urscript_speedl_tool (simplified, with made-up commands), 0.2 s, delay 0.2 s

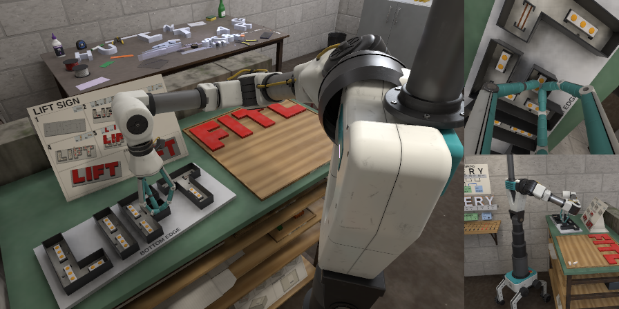R -229 647 606, 3 100 -3, 66 -4 -75, 4, tips 0 -12 199, 4 5 198, -5 5 197. Base. Camera 1549, -2 60 80, 100 3 0

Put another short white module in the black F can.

speedl(in_tool([-0.015, 0.001, 0.001, 0.00, 0.00, 0.00]), a=5)
rq_move(255)
set_thumb([0.000, 0.000, 0.000])
set_index([0.000, 0.000, 0.000])
set_middle([0.000, 0.000, 0.000])
set_base([0.000, 0.000, 0.00])
